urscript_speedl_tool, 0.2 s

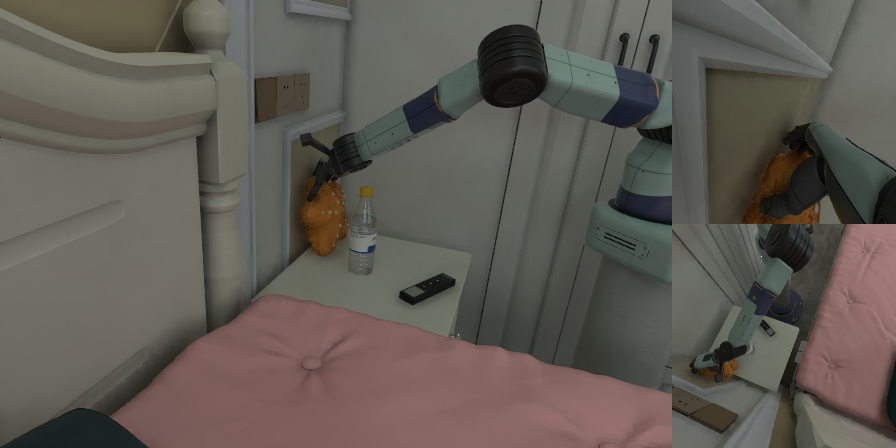R -37 375 1208, -40 86 32, 10 -31 95, 83, tips 18 -2 124, 20 96 125, 4 96 125, -13 95 122, -27 96 106. Camera 543, 2 37 93, 100 -5 0

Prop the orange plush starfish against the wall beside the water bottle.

speedl(in_tool([0.001, 0.000, -0.003, 0.08, 0.05, 0.06]), a=5)
rq_move(13)
set_thumb([-0.002, -0.006, -0.001])
set_index([0.001, 0.006, -0.002])
set_middle([-0.001, -0.006, 0.003])
set_ring([0.000, 0.000, 0.000])
set_little([0.000, 0.000, 0.000])
